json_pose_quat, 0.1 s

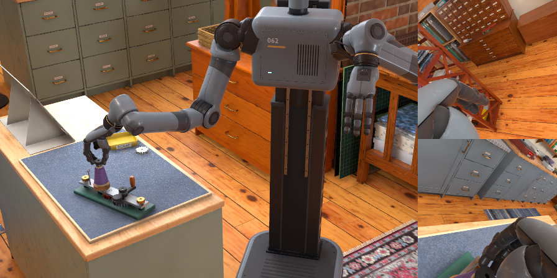R 442 -594 158, 0 0 -100, -5 -100 0, 20, tips 17 29 123, 25 65 124, 6 65 124, -13 40 59. L 566 219 444, 0 1 -100, -100 1 0, 96, tips 17 13 122, 29 -106 123, 6 -107 125, -18 -107 121. Base. Camera 1977 252 1094, -85 -26 -45, -27 96 -3
{"right": {"position": [0.442, -0.594, 0.158], "rotation": [0.000, 1.000, -0.023, -0.001], "gripper": 0.020, "thumb": [0.017, 0.029, 0.123], "index": [0.025, 0.065, 0.124], "middle": [0.006, 0.065, 0.124], "ring": [-0.013, 0.040, 0.059]}, "left": {"position": [0.566, 0.219, 0.444], "rotation": [0.002, -0.704, 0.710, 0.004], "gripper": 0.096, "thumb": [0.017, 0.013, 0.122], "index": [0.029, -0.106, 0.123], "middle": [0.006, -0.107, 0.125], "ring": [-0.018, -0.107, 0.121]}, "base": [0.000, 0.000, 0.000]}

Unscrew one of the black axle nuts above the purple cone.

{"right": {"position": [0.441, -0.595, 0.159], "rotation": [0.000, 0.993, -0.119, -0.001], "gripper": 0.022, "thumb": [0.017, 0.027, 0.123], "index": [0.025, 0.066, 0.124], "middle": [0.006, 0.066, 0.123], "ring": [-0.013, 0.040, 0.061]}, "base": [0.000, 0.000, -0.001]}
